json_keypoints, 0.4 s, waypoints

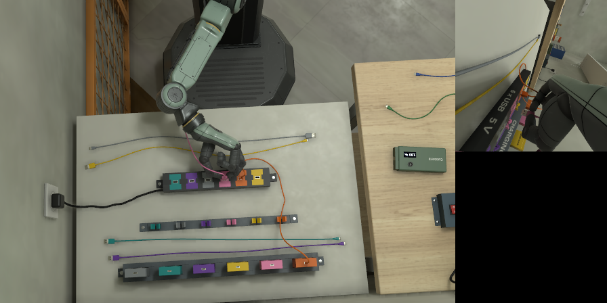R 608 -45 921, 93 3 -36, -2 100 2, 2, tips 23 42 129, 24 70 131, 8 54 76, -13 51 68. Base. Camera 803 -51 2269, -20 1 -98, 5 100 0
{"arm": {"points": [496.0, -47.8, 963.5, 608.3, -55.5, 920.4, 607.8, -33.9, 920.8], "thumb": [22.8, 41.6, 128.7], "index": [24.3, 69.9, 131.2], "middle": [8.1, 54.4, 76.2], "ring": [-13.4, 51.1, 68.0]}, "base": [0.0, 0.0, 0.000]}

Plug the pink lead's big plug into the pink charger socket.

{"arm": {"points": [496.1, -47.7, 963.4, 608.4, -54.6, 920.3, 608.0, -34.6, 920.6], "thumb": [23.1, 45.7, 126.7], "index": [25.1, 65.2, 129.0], "middle": [8.1, 54.4, 76.3], "ring": [-13.4, 51.0, 68.1]}}
